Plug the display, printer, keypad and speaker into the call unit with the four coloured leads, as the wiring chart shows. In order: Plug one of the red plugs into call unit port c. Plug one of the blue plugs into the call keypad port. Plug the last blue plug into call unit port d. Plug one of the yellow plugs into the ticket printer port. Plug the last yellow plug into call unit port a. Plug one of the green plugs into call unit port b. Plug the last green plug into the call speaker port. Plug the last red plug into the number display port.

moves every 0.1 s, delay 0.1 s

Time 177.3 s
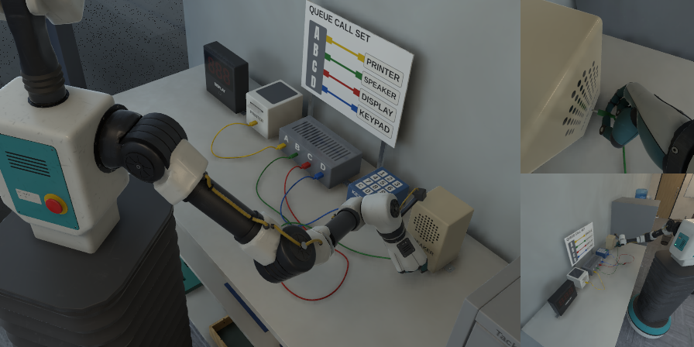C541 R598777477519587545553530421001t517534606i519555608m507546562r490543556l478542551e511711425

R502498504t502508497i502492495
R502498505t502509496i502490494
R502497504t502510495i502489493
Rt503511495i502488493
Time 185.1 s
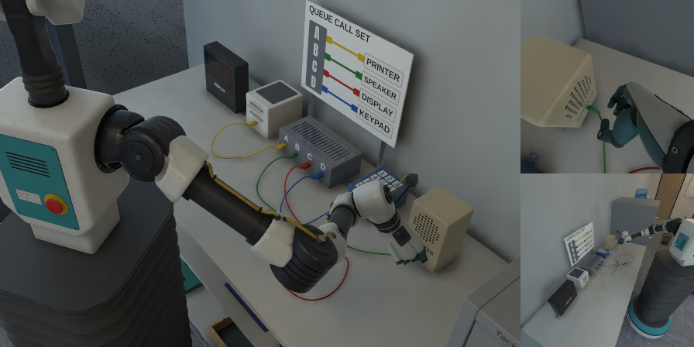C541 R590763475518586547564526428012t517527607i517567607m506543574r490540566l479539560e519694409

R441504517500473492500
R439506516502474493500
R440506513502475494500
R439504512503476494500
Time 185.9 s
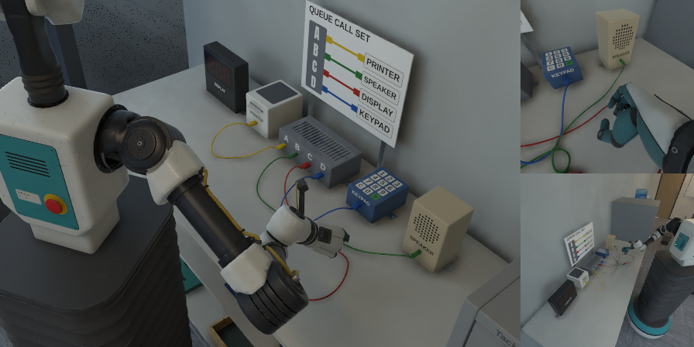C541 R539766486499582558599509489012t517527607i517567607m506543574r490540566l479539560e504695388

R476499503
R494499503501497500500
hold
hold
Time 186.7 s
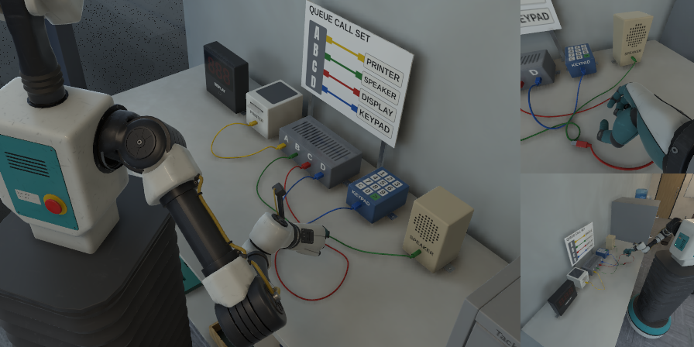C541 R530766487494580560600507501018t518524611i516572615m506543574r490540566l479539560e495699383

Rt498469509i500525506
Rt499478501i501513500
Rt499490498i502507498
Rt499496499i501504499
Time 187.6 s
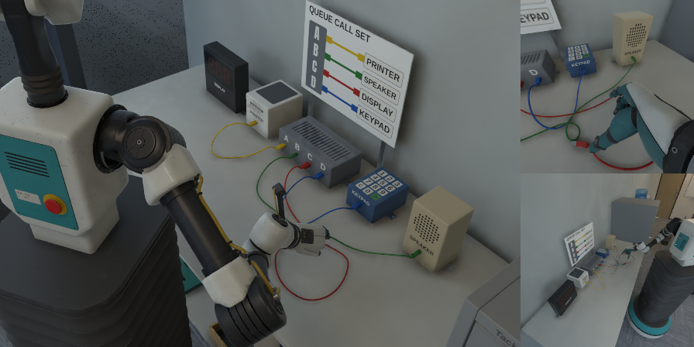C541 R530766487494580560600507501071t515488623i515605624m506543574r490540566l479539560e495699383

R476496504502494497500t500511501i500482502
R464500505502490496500t500511501i500483501
R459506506503488496500t500513500
R469512506503491497500t500511500i500491500
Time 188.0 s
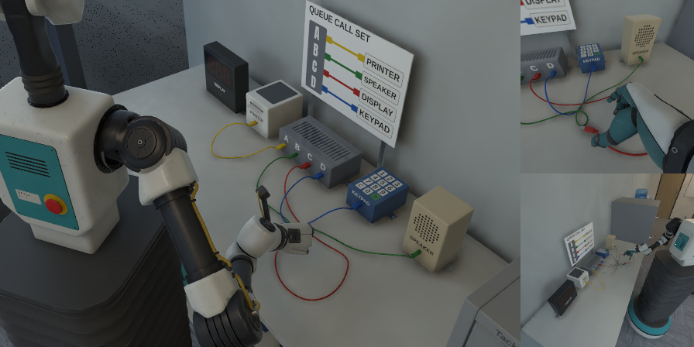C541 R519766488491579561599503512052t515499625i515588626m506543574r490540566l479539560e485704381

R482517504502495498500t500512500i500487500
R493512503t500513500i500487500
R498504502500499500500t500511500i500488500
Rt500510500i500490500
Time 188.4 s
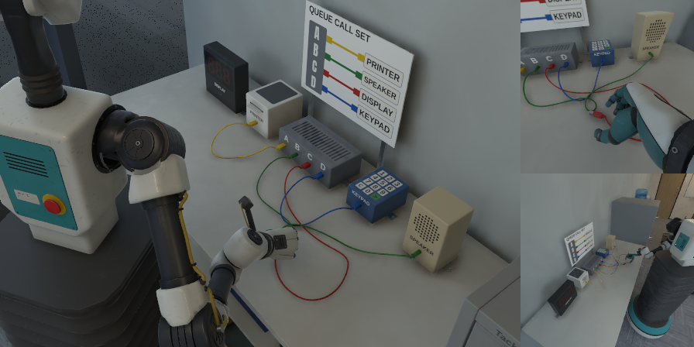C541 R512771489489577562598500518031t515513624i515575625m506543574r490540566l479539560e470712381

Rt500509500i500495500
Rt500509500i500495500
R499499501t500502499i500494499
Rt501512497i502483496m500500498r500500498l500500498
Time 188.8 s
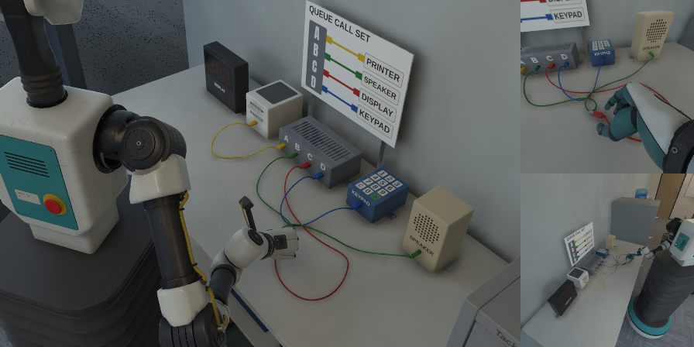C541 R512771489489578562598500518015t515524624i515567626m506543574r490540566l479539560e470712381

R501501503t500504499i500496499m500501500r499500500l501500500
R506508513500501500500t501512497i501491497m500500498r500500498l500500498
R510514523500502500500t500497501i499506501m500500501r500500501l500500501
R508511519t499497502i499508502
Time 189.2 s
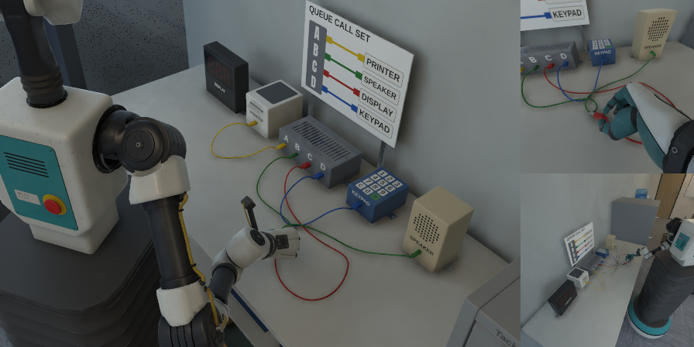C541 R514775493489577562599500517002t516533622i516557623m506543573r490540565l479539558e468718387

R503505508
R500507501499500500500
R499511500
R499511501
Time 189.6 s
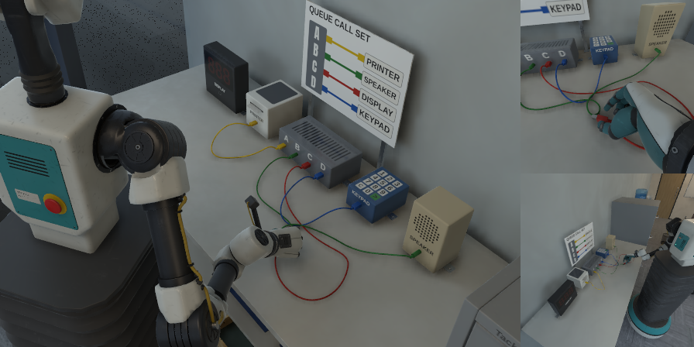C541 R515779495489578562599500517012t515527625i515566626m506543574r490540566l478539559e466721390

R499509501
R499505502
hold
hold
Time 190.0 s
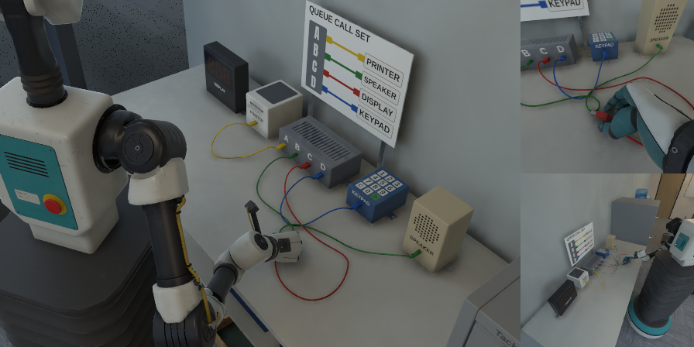C541 R515781495489578562599500517012t515528625i515566626m506543574r490540566l478539559e465722391

Rt500507500i500495500
hold
Ri500494500
Rt499506500i500494500
Rt499506500i501494500
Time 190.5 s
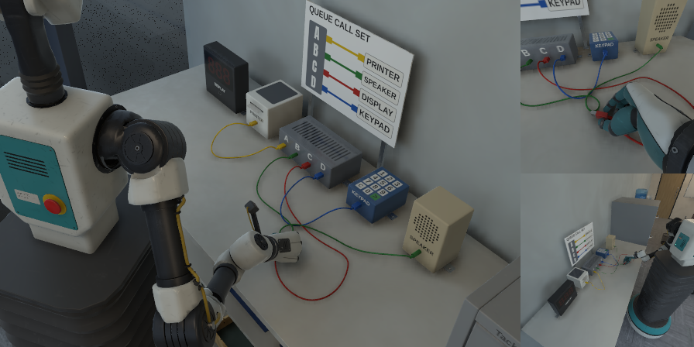C541 R515781495489578562599500517004t516533625i516562626m506543574r490540566l478539559e465722391

Rt499506500i501494500
Rt499505498i501495498
Rt500510496i502490496m500500498r500500498l501500498
Rt500515494i502485494m500500497r500500497
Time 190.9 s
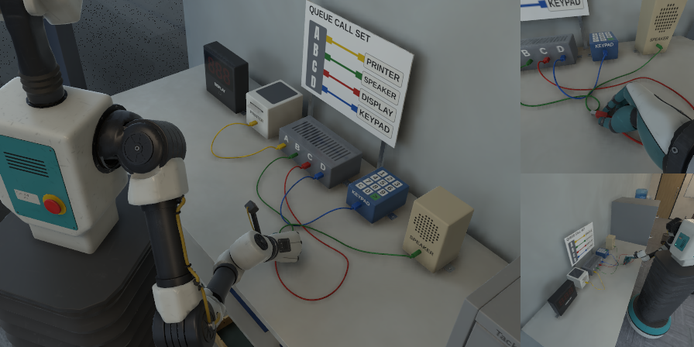C541 R515781495489578562599500517001t516535626i516559627m506543574r490540566l478539559e465722391

Rt500512496i501490497l501500497
Rt499507497i500494498m500500497r500500497
Ri501494498m500500497r500500497l500500498
Rt500507498m500500497l500500498
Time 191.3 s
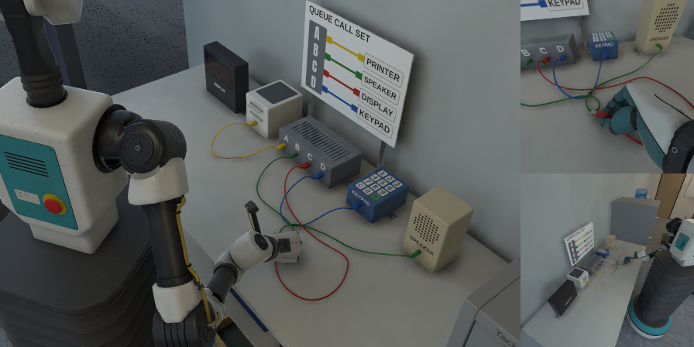C541 R515781495489578562599500517000t516536625i516558626m506543571r490540563l479539557e465722391

Rm500500497r500500497l500500498
hold
R500497501t500508497i501492497m500500497r500501498l500501498
R499486502t500509497i501491497m500500497r500501498
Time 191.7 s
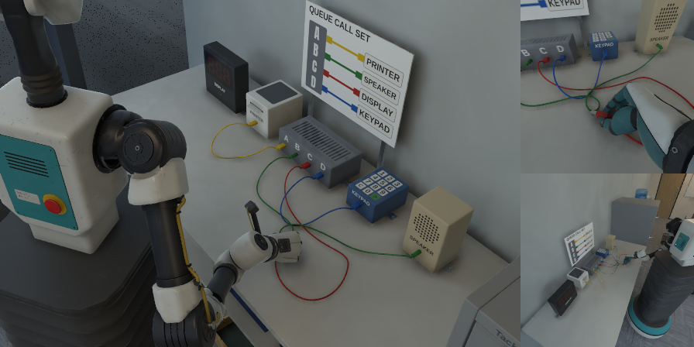C541 R515781495489578562599500517000t516536625i516558626m506544568r490540560l479539554e465722391

R499473504501501501500l500501498
R497458508503505505500t501510497m500501497r500501498
R495451514505509510500l500501499
R492456521507512514500t501511497i502490497l500501499
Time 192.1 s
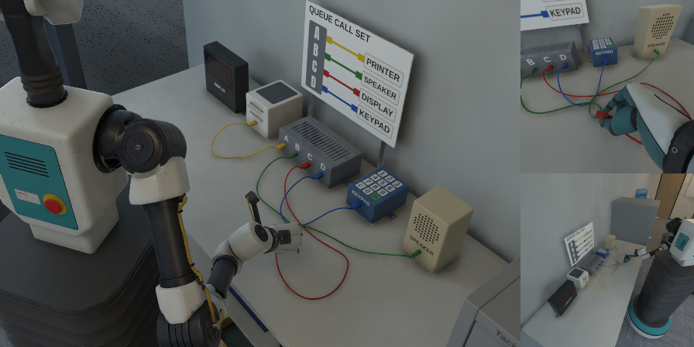C541 R515768497488575565599505512001t516536624i516558625m506544564r490541557l478541552e469719389

R490467525509514517500t501513496i502488496r499501499
R489479528510516519500t501510497i502490497
R489491527509516519500t501509498i501491497r499501499
R491503521507512514500r500501499
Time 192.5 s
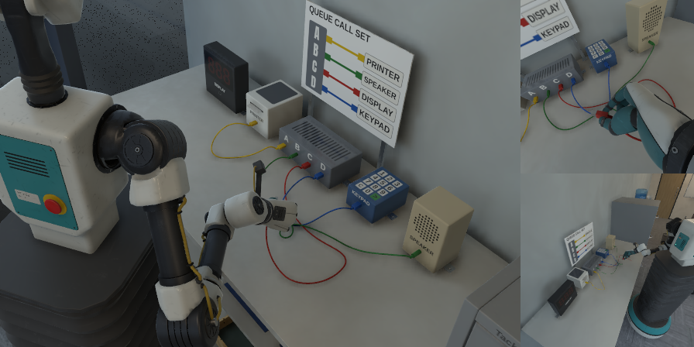C541 R511757506486564575596526496000t516536624i516558626m506545563r490542556l478542551e465725396

R494511514505508509500t501509497
R497508508502504505500
R499503503
R500499501500500500500
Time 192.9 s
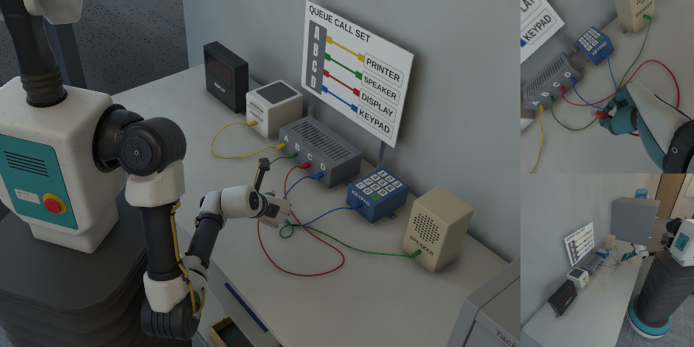C541 R508759513487556582590542486001t516536624i516558626m506545563r490543556l478542551e457731405

hold
R499499501
hold
hold
hold
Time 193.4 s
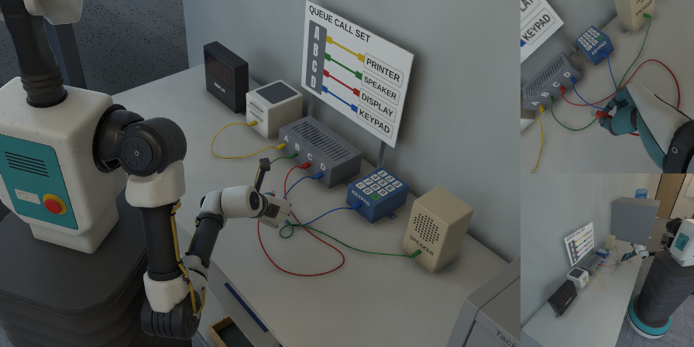C541 R508759513487556582590542486001t516536624i516558626m506545563r490543556l478542551e457731405

R500500501
hold
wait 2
B501502500
B505507500
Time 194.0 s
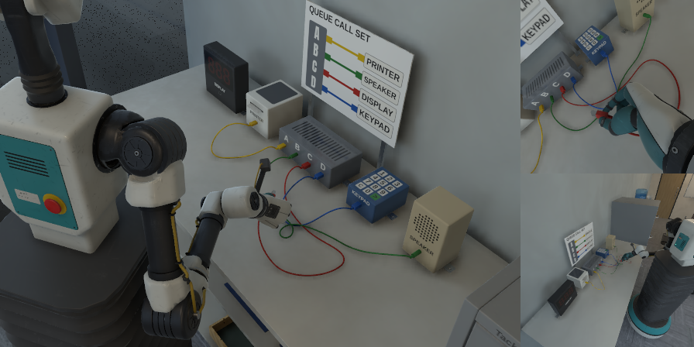C541 R509759513487556582590542486001t516536624i516558626m506545563r490543556l478542551e457731405

B510514500
B514521500
B519528500
B524535501
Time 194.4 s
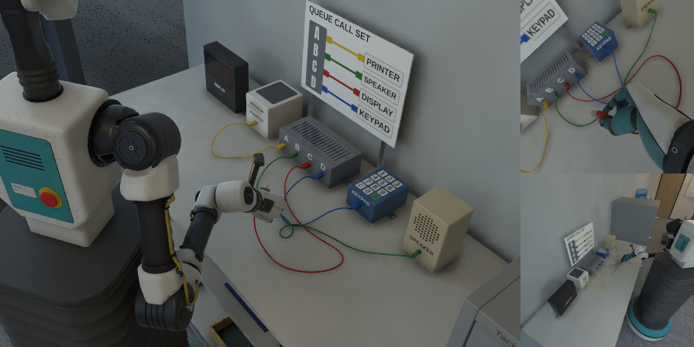C541 R502759522487556582590542486001t516536624i516558626m506545563r490543556l478542551e449731415

B528541501
B531546501
B534549500
B536553500
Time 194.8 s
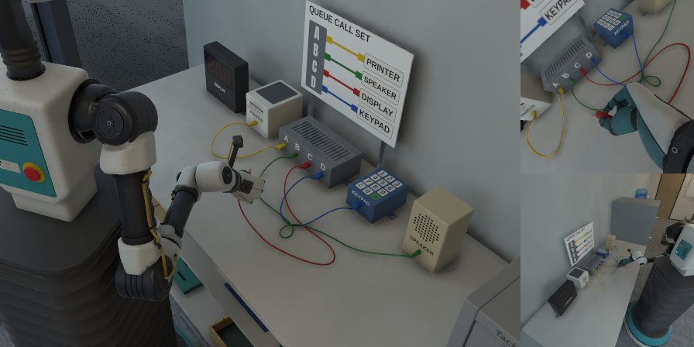C541 R488759541487556582590542486001t516536624i516558626m506545563r490543556l478542551e436731434

B538555501
B539557501
B539557501
B539557501
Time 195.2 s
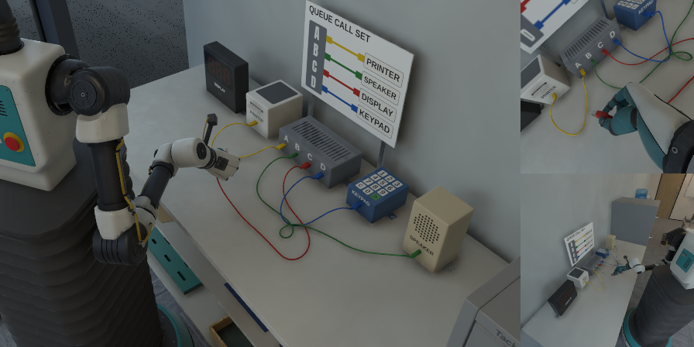C541 R472759562487556582590542486001t516536624i516558626m506545563r490543556l478542551e423731451

B538555500
B535552500
B533549501
B531545501
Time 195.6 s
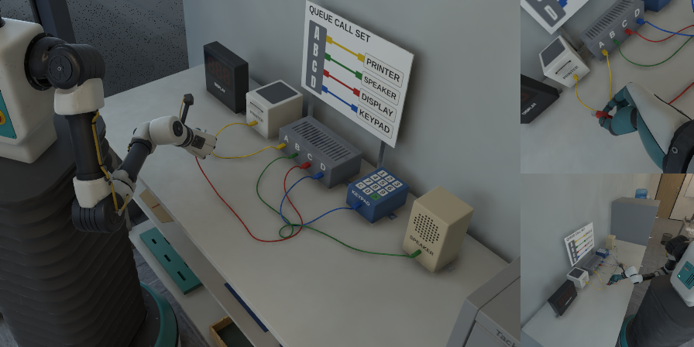C541 R455759586487556582590541486001t516536624i516558626m506545563r490543556l478542551e406731474

Rt502509498 B527539500
B523534500
B519528500
B514520500
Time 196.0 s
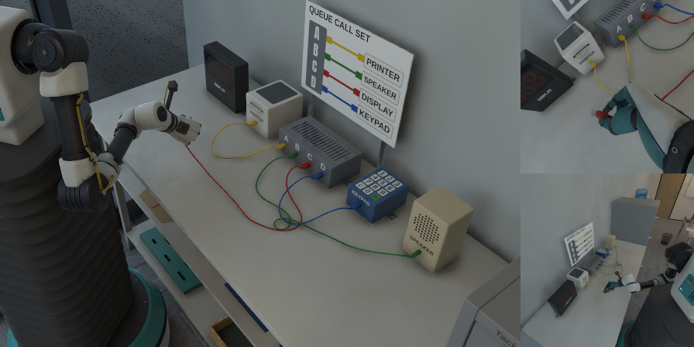C541 R443759602486556582590541486001t516536625i516558626m506545563r490543556l478542551e394731491

B509512500
Rt500510497i502490497
hold
hold
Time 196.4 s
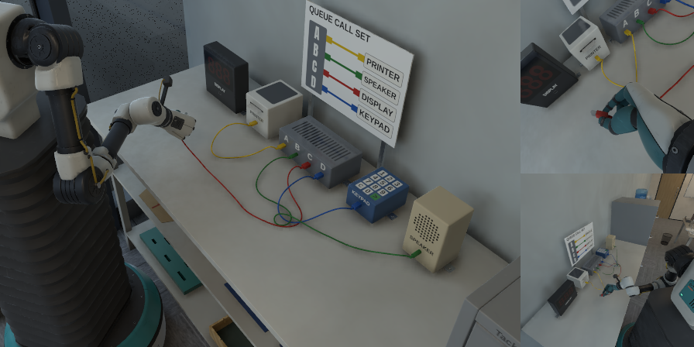C541 R440759606487556582590541486001t516536625i516558626m506545563r490543556l478542551e389731498

hold
hold
hold
hold
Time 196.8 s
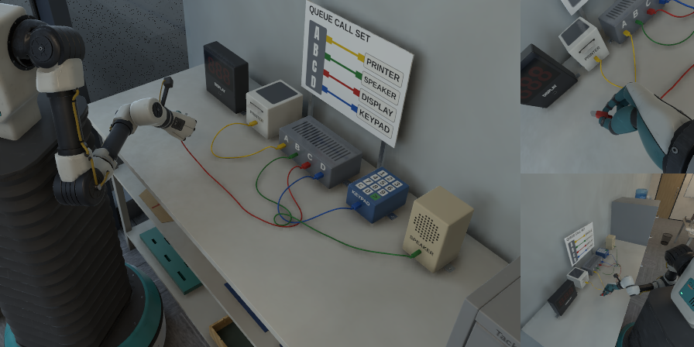C541 R440759606486556582590542487001t516536625i516558626m506545563r490543556l478542551e389731497

hold
hold
hold
hold
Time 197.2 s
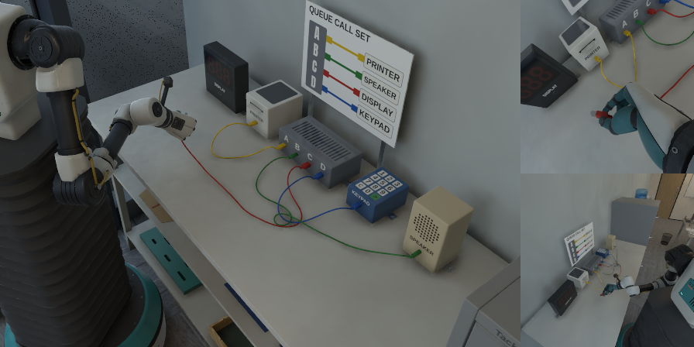C541 R440759606486556582590542487001t516536625i516558626m506545563r490543556l478542551e389731498

hold
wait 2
R500500509502503505500
R501502517504506512500
R502504526506508518500
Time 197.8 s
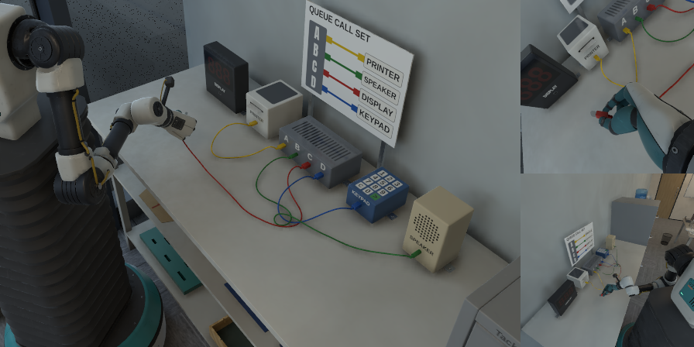C541 R440760608486553583587546485001t516536625i516558626m506545563r490543556l478542551e389731499

R503505532507510522500t500511496i501488496
R503507535508512524500t500510497i501489497
R503507535508512525500t501512496i502487496
R504507535508511524500t502514495i503485495
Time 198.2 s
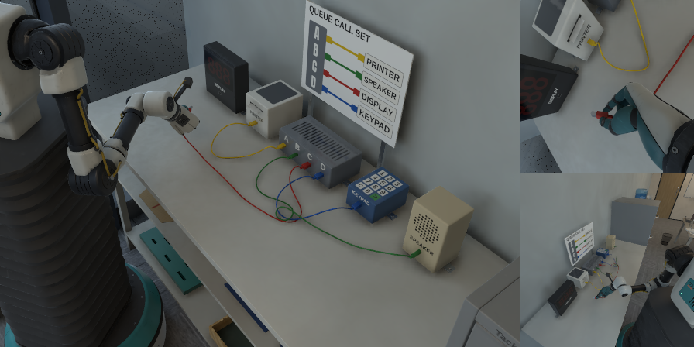C541 R442762621485539591565573480000t515536624i516558626m506545563r490543556l478542551e394735510

R505507535508511524500t502517494i503483493
R506508537508512524500t502519493i503481492
R507508538508512524500t502520492i503479491
R508510539508511524500t502521492i503479491
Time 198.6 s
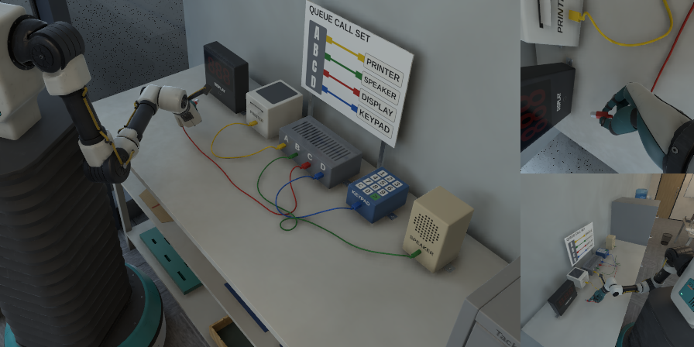C541 R444765637490522597531593482000t515537624i517558626m506545563r490543556l478542551e399736524

R511511541508511524500
R515513542508511524500
R519514542507510521500
R519512533504507514500
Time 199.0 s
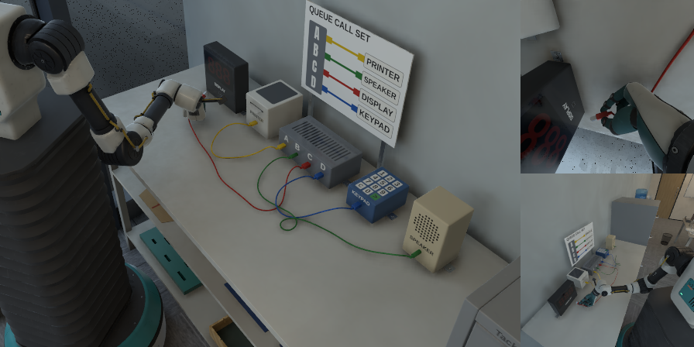C541 R452771657502507600491599493000t511538624i522557626m506545563r490543556l478542551e407733544

R516509522502503507500
R509504510
R503500502500500500500
Rt505516494i497483493
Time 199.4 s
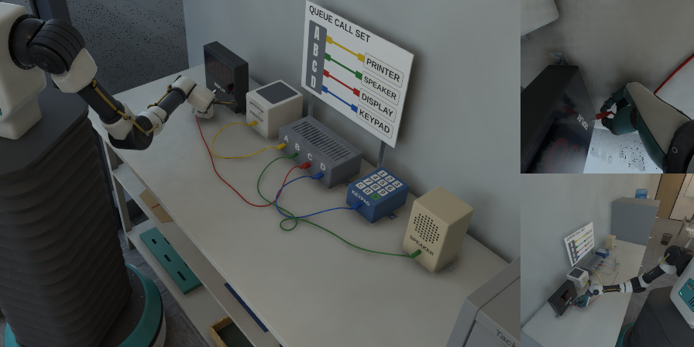C541 R457774663505505600484599495000t511538624i522557626m506545563r490543556l478542551e411730552

Rt505510497i496488496m500500499
Rt505508498i497490497
hold
R498498499t504510497i502488496
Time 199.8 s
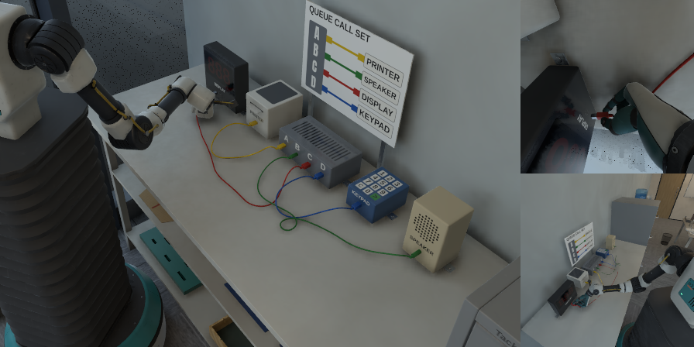C541 R457774663505506600484599495000t512537624i516559626m506545562r490543556l478542551e411730552

hold
hold
hold
hold
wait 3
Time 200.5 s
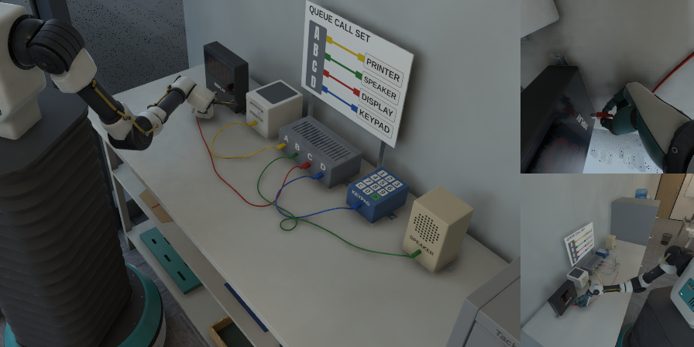C541 R456774663505506600484599495000t513537624i517558626m506545562r490543556l478542551e411730551

hold
hold
hold
hold
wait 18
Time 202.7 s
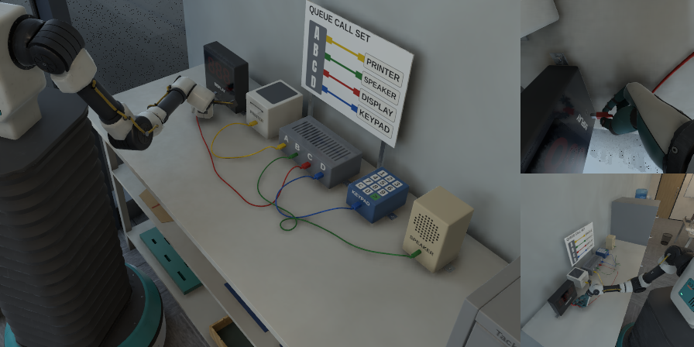C541 R456774663505506600484599495000t513536624i517558626m506545562r490543556l478542551e411730551

hold
hold
hold
hold
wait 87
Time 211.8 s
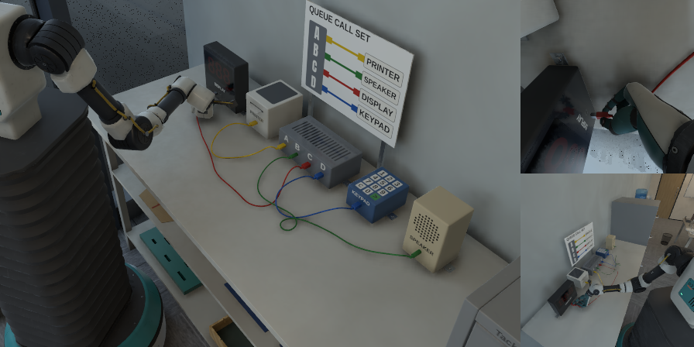C541 R456774663505506600484599495000t513536624i517558626m506545562r490543556l478542551e411730551

hold
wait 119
R501499503495500505500
R503500505491501509500
R503499504493501507500m500500501
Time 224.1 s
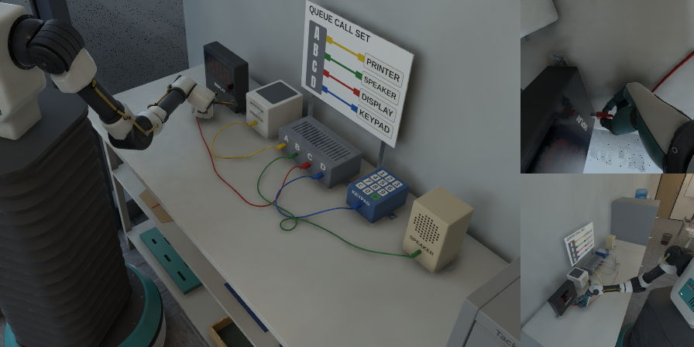C541 R457774664504510599480597491000t513536624i517558626m506545562r490543556l478542551e413728555

Rt503510498i501490497
Rr500500501
Rm500500501
Rt502510497
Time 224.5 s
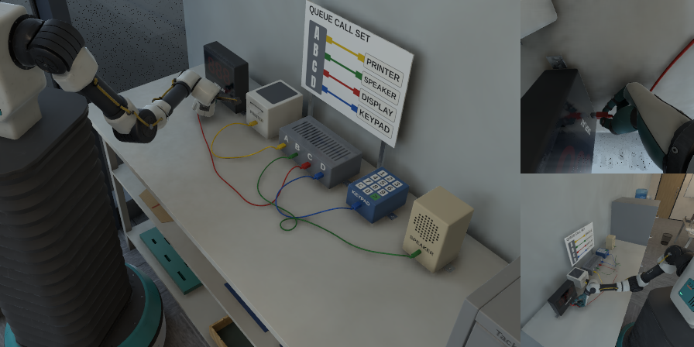C541 R458775664505515599475596487000t514536625i516559626m506545563r490543556l478542551e413728556

hold
hold
hold
hold
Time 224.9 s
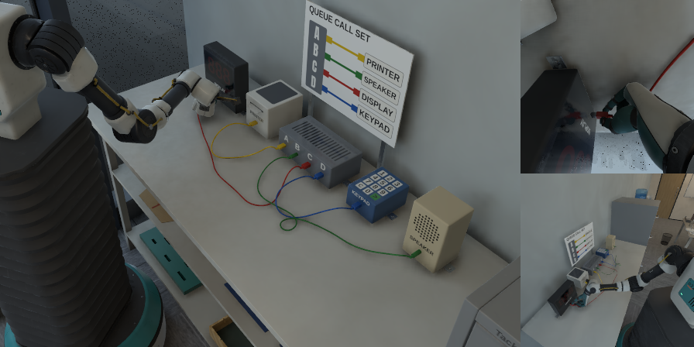C541 R458775664504515599476596487000t513537625i516559626m506545564r490543557l478542551e413728556

hold
hold
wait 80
R497496500501505500500
R496495500502509500500
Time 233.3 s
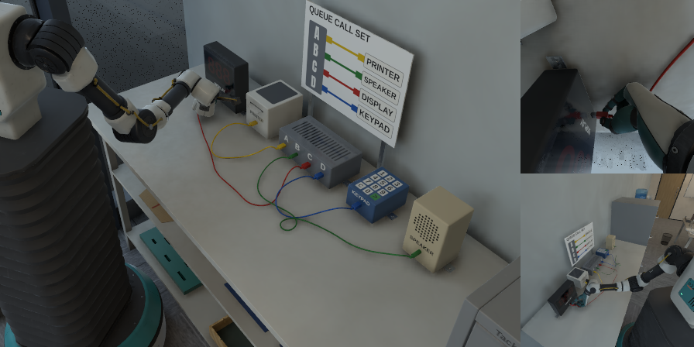C541 R458775664504515599475596487000t513537625i516559626m506545564r490543557l478542551e413728556

R497496500502507500500
R500497501
R502498502
R503499502
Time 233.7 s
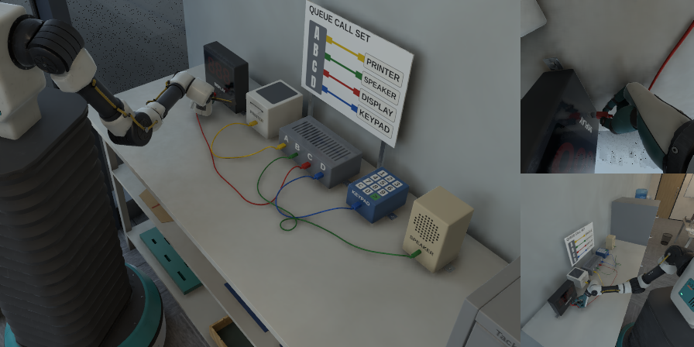C541 R457774665513513598474596491000t513537625i516559626m506545564r490543557l478542551e410729555

R503499502
R503498502
R503497503
R503498503t503510497i501488496m500500501l501500501
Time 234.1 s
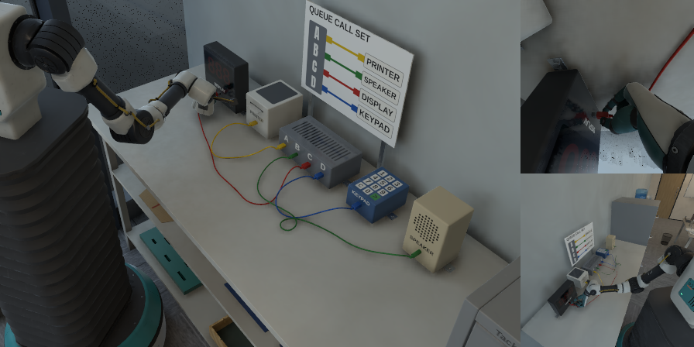C541 R459774666513513598474596491000t513537625i516559626m506545564r490543557l478542551e411728557

R503498503t503512497i501486496
Rt504513496i502485495m500500499l501500500
Rt504515495i503483494r500500499l500500499
Rt504517494i503481493
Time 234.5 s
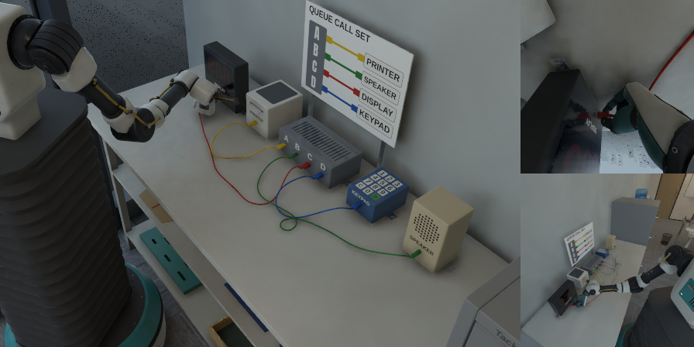C541 R460774666513513598474596491000t512537625i515559627m506545564r490543557l479542552e412728558

R500497501t505518494i504480493
Rt505522492i504477491
R502496502t506531486i506468484
R504494503501500501500t506533484i504465481
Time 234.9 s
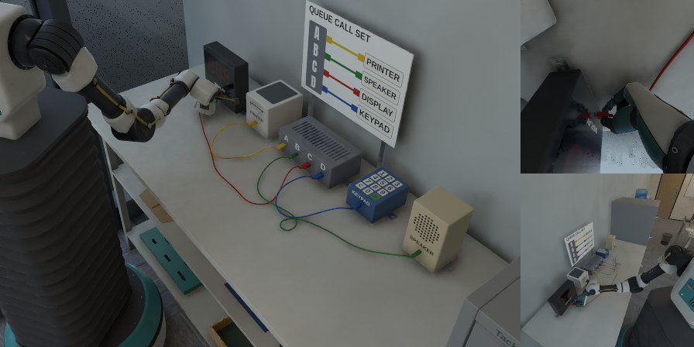C541 R460774666513513598474596491000t513538624i518559627m506545563r490543556l478542551e412728558

R505493504i504464481
R506493505501500501500
R507492506
R507492507
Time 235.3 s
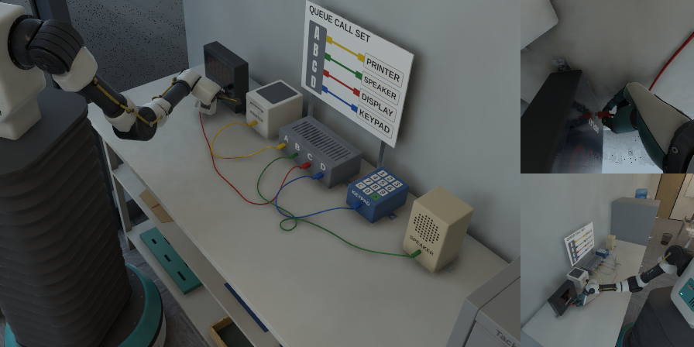C541 R461774666512514598472595490000t510540624i516559627m506545563r490543556l478542551e413727558

R508492507501501499500
R509492508
R510493509
R510493510
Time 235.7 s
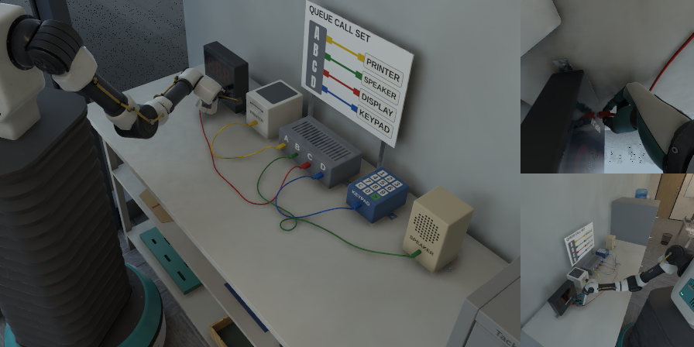C541 R462774667512514598470595490000t509541623i516560627m506545563r490543556l478542551e414726560

hold
hold
R501496504t511529486i507464482
R497499500t510519491i505472487m500500502r500499502l500499501
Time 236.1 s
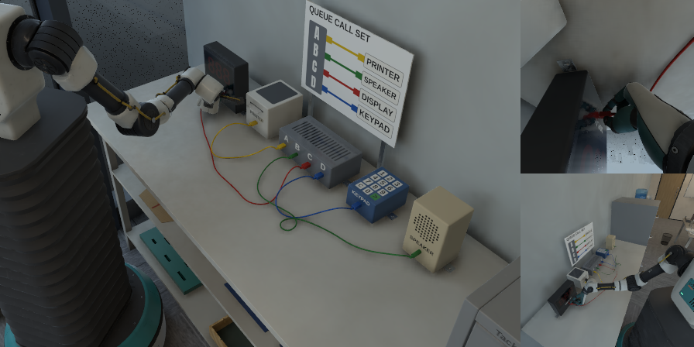C541 R463774667512514598470595490000t508542623i516560627m506545563r490543556l478542551e415725561

R495500499t507501499i501491496m500499507r500499504l501498506
R495499499t506488501i499505498r500499506l501498505
Rt506488501i499508499m500499509r500499505
Rt505488501i499509499r500500502l500500502
